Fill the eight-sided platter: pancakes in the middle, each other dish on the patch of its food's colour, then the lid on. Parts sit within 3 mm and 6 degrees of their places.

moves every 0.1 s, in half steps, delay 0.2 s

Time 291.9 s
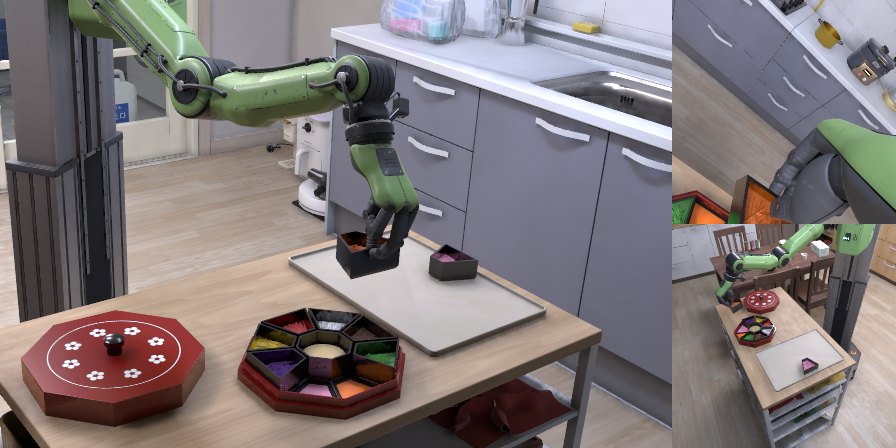C523 R522633547479598505558516420000t515539624i523554626m507554625r490543556e457598603

R500540500e500542500
R500540500e500542500
R500540500e500542500
R499542502e500542500
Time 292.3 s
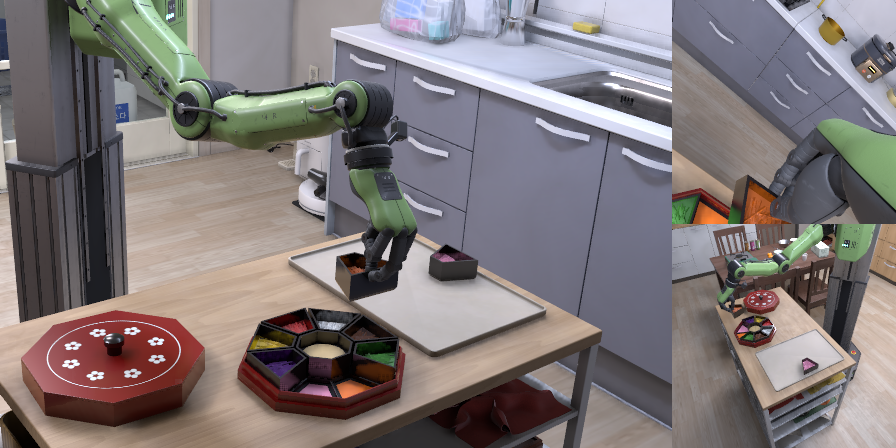C523 R522642547479598505558516420000t515539624i523554626m507554625r490543556e457606603

R500540500e500540500
R500540500e500542500
R500540500e500544500
R499544502e500546500
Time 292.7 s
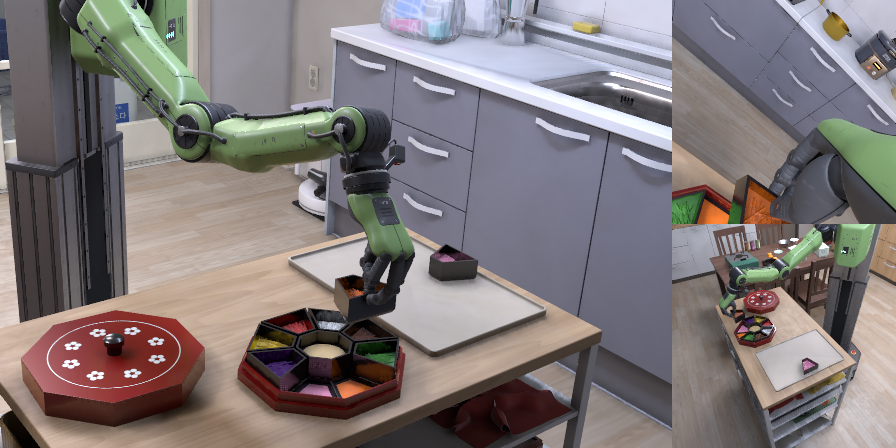C523 R522651547479598505558516420000t515539624i523554626m507554625r490543556e457615603

R500540500e500542500
R500542500t500508497i499495497e500542500
R500542500e500542500
R499542502e500542500
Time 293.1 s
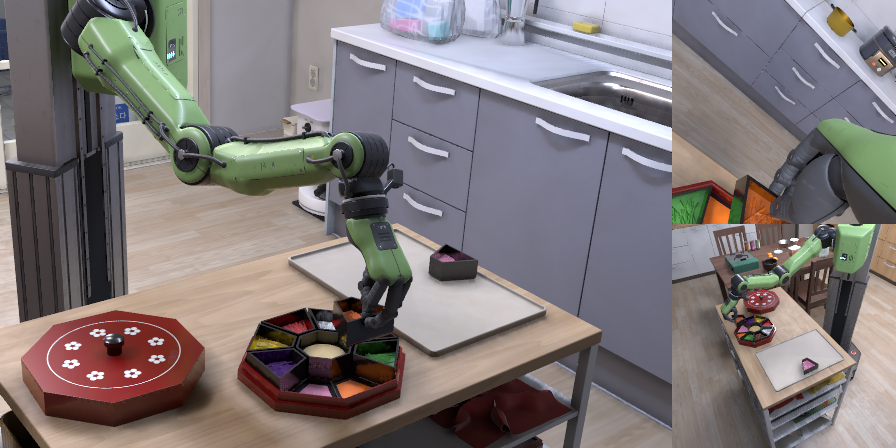C523 R522660547479598505558516420000t515539624i523553625m506554625r490543556e457624603

R501538503e500540500
R502530501e503536499
R500520500e503530499
hold
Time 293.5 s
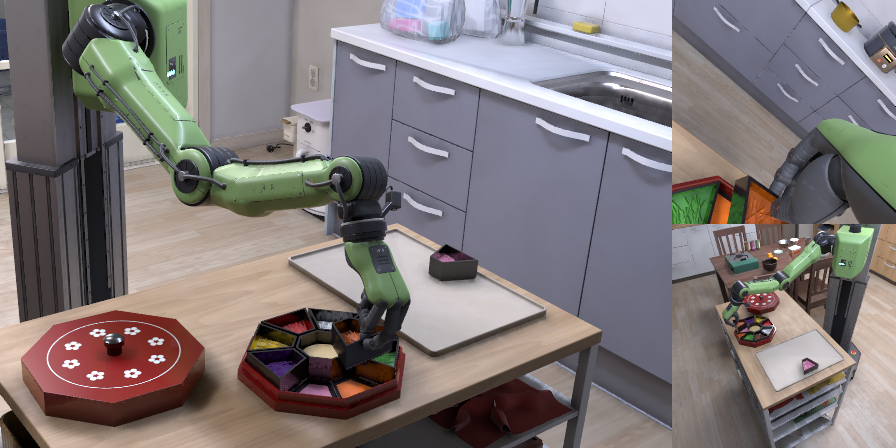C523 R522668547479598505558516420000t514539624i523553624m506554625r490543556e457633603

hold
hold
hold
hold
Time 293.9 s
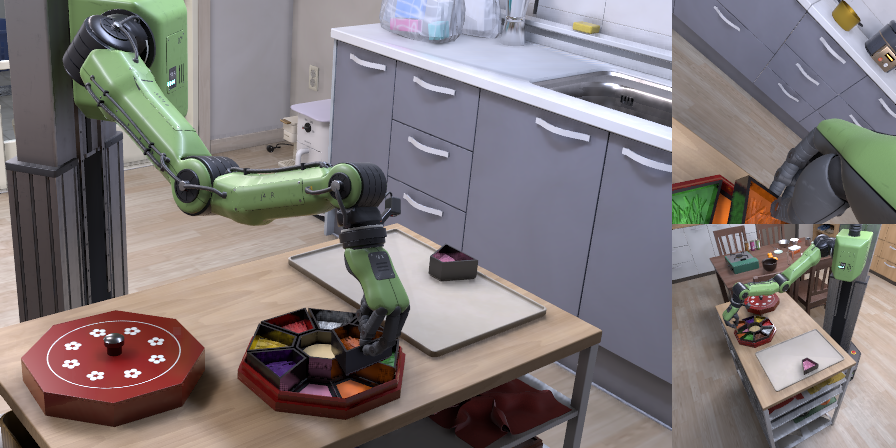C523 R522668547480598505558516420000t514539624i523553624m506554625r490543556e457634602

R504514501503504499500
R506526500505506498500
R506542500
R502552501
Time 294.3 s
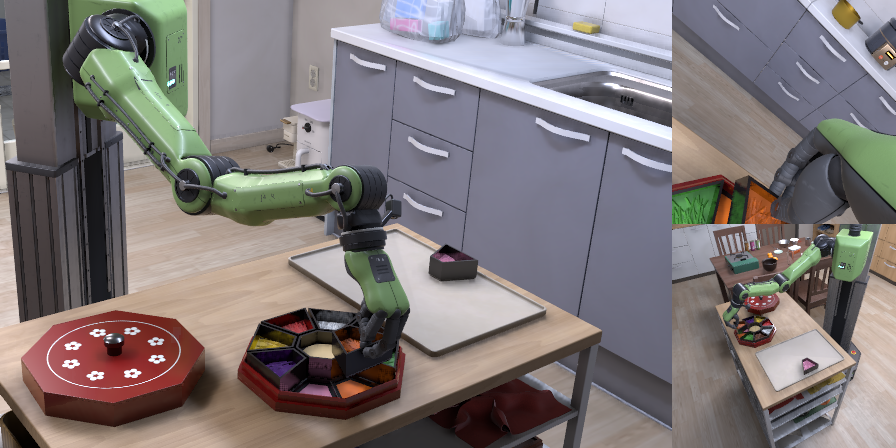C523 R522671547480598507556517419000t514539624i523553624m506554625r490543556e458634603

R499550502i500496499
R500536500
R500526500
R499520502
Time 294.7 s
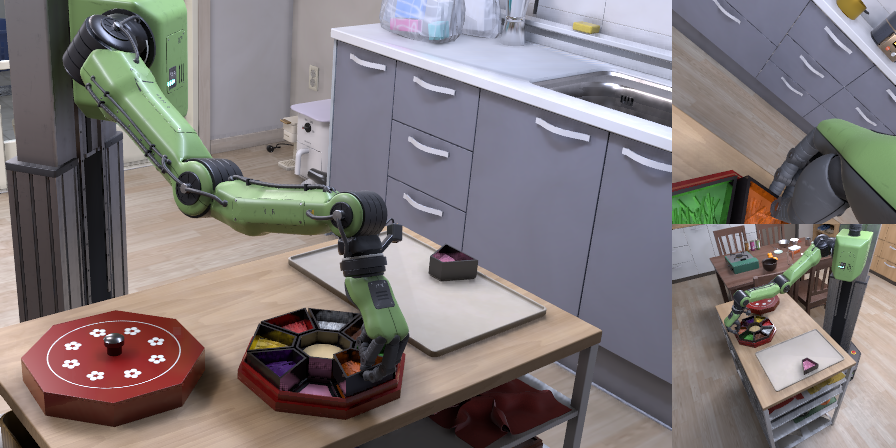C523 R523681547480598507556517419000t514539624i524553625m507554625r490543556e457636604

R500512500
R500504500
hold
hold
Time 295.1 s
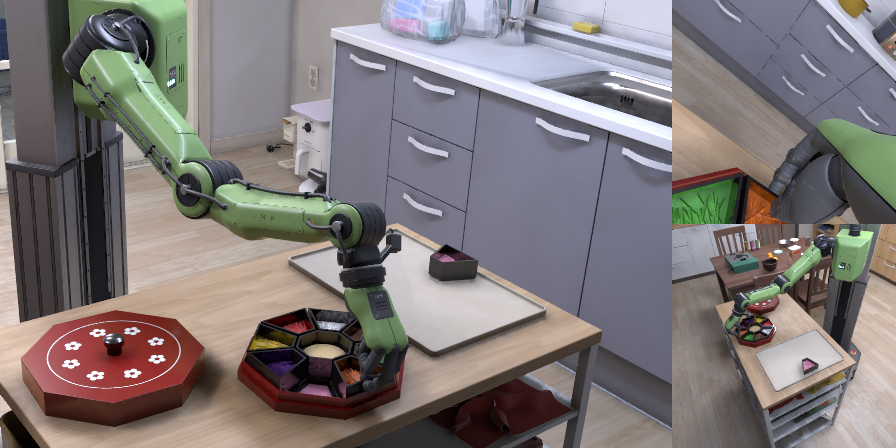C523 R523683547481598507556517419000t514539624i524553625m506554625r490543556e457636604

Rt501506498i499497499m500497498
Rt500502500i500499500m500499500
Rt500499500i500501500m500501500
Rt500498500i500502500m500502500
Rt500497500i500504500m500504500
R500502500500502500500t500496500i500505500m500505500
Rt500495500i500506500m500506500r500498504
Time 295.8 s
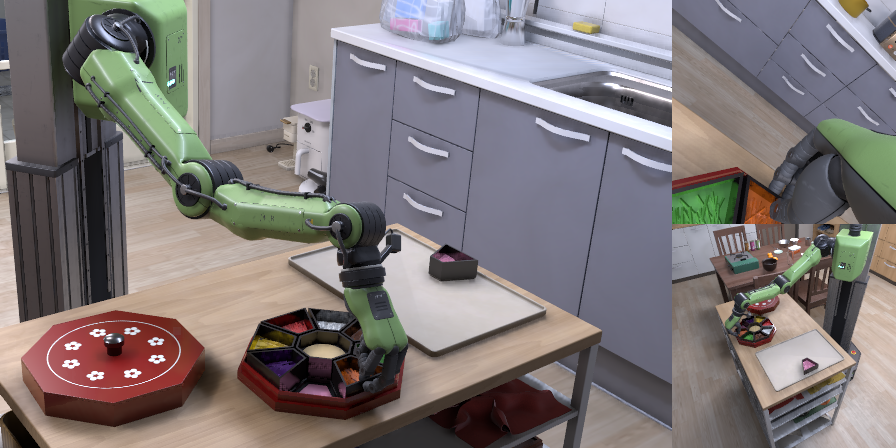C523 R523684547480598507556517419004t514537624i524555625m507556625r490543556e457637604

R500498500500500500500i500505500r500497506
Rt501497500m500503500r500497507
Rr500499506
hold
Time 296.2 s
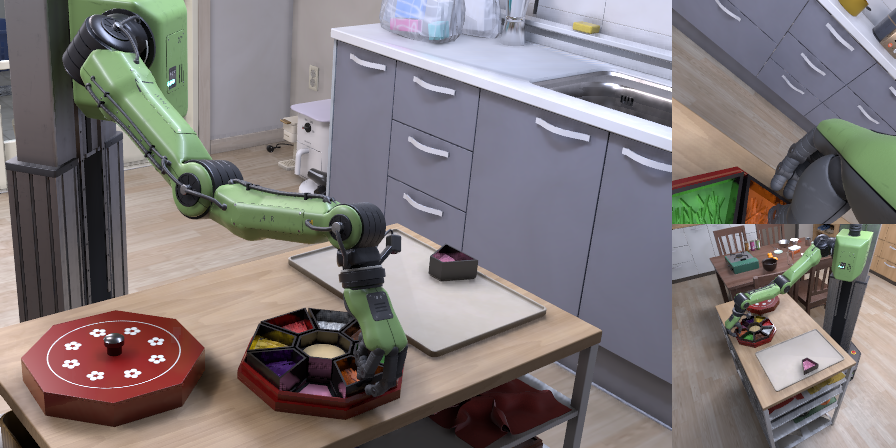C523 R523684547481598508556517419015t514532624i524562625m507562625r490540561e457637604

Rr500501502
Rr500501501
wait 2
R499486502
R501470503
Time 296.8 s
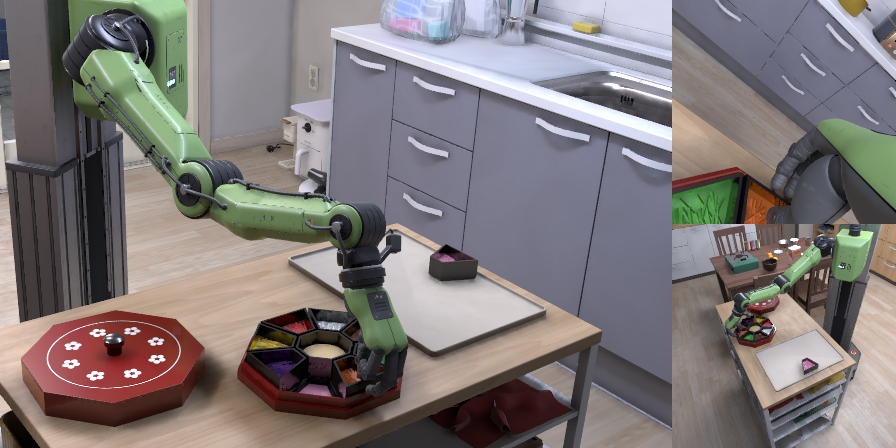C523 R523683547481598508556517419016t515531624i524562625m507563625r490540566e457637604

R502462505500498500500
R506464511501496503500
R516476524501488503500
R529486541502480505500
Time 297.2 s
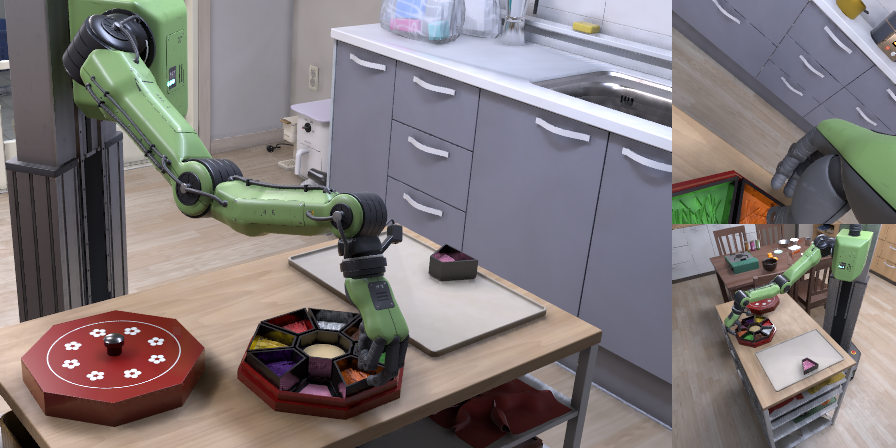C523 R523678547480598507556517419016t515531624i524562625m507563625r490540566e458635604

R539498569503468508500
R551498589505458510500
R557500606504450512500
R559498612505446510500
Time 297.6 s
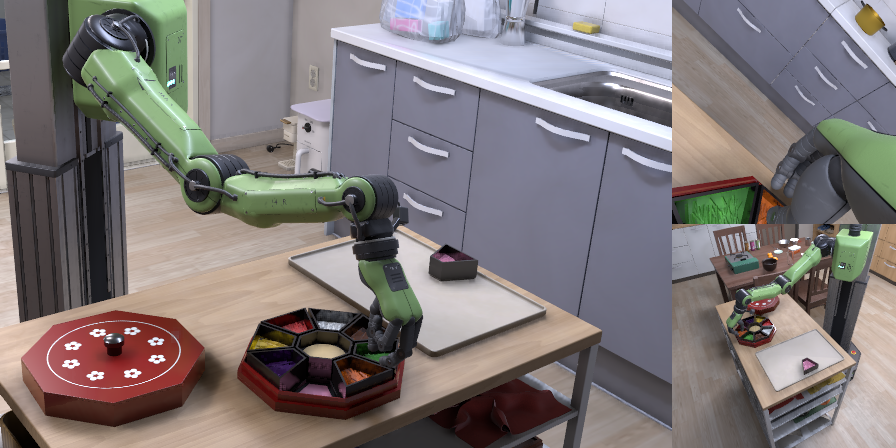C523 R529675558475597505569522431016t515531624i524562625m507563625r490540566e463636609

R557500617503446510500
R555498616503446508500
R554500620502444507500
R551500621500444504500
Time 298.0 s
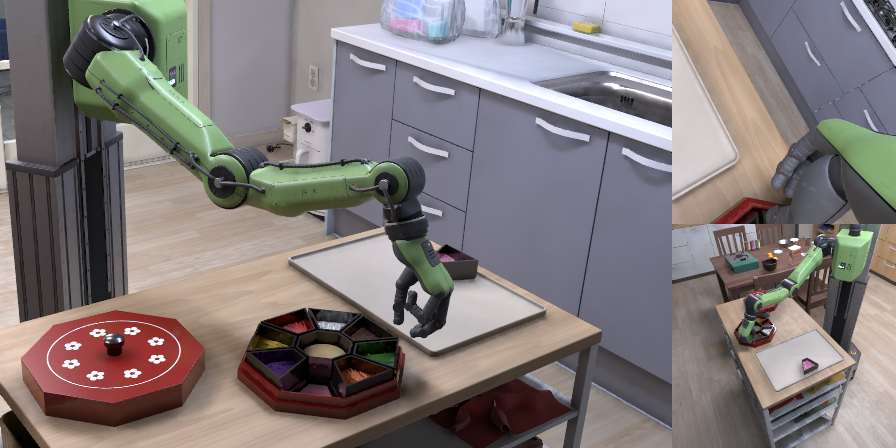C523 R540675580467594496588529462016t515531624i524562625m507563625r490540566e470636621

R546500623500444504500
R543498625499444502500
R541498624498444499500
R539498625499444497500
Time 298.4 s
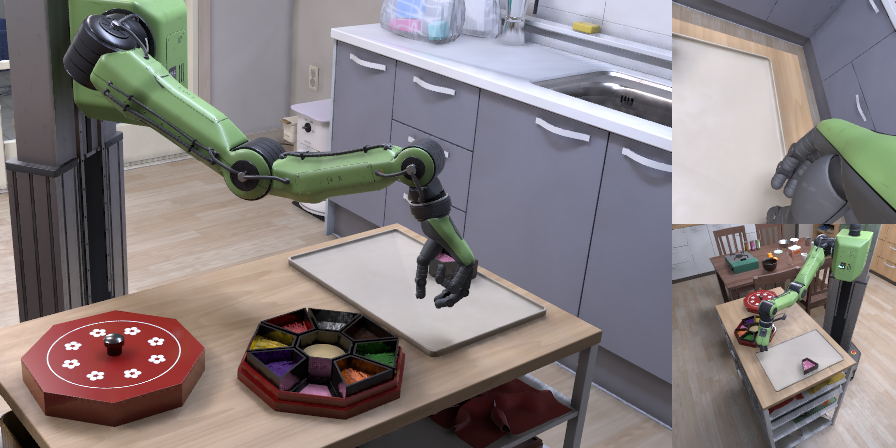C523 R550675604468593483595532499016t515531624i524562625m507563625r490540566e476636633

R533496618497448497500
R528496610497452497500
R519496583497464497500
R512496556499476497500
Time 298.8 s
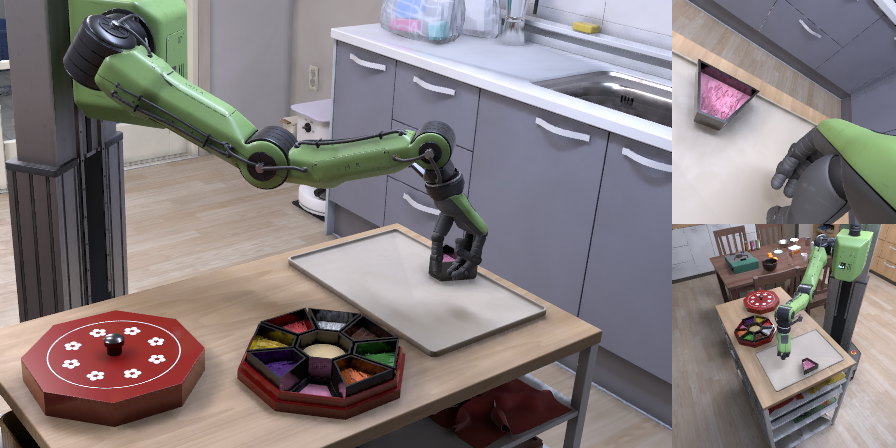C523 R558674628479593471588531535016t515531624i524562625m507563625r490540566e479635646

R504498527
hold
R499500502500500500500
hold
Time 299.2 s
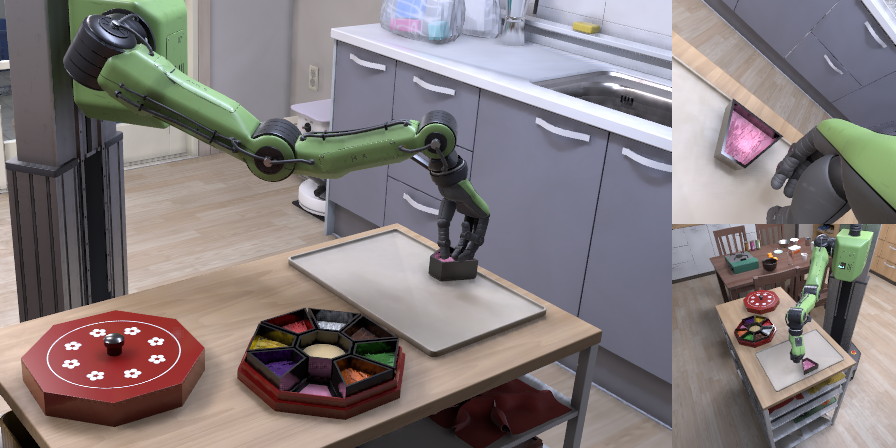C523 R561674638485593467583530548017t515531624i524562625m507563625r490540566e480635650

B500500501
B500500511
B500500528
R501502503 B500500544
B500500547
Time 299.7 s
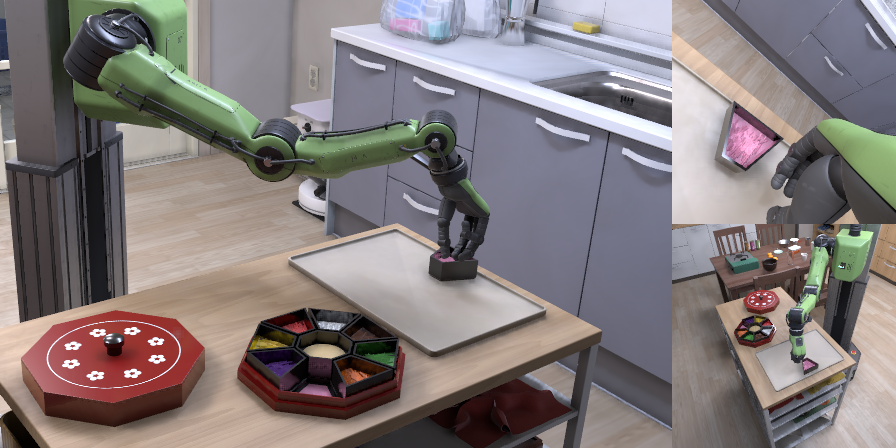C523 R562674641485593467582530549017t515531624i524562625m507563625r490540566e482635653

R501500503 B500500536
B500500518
R498498495
hold
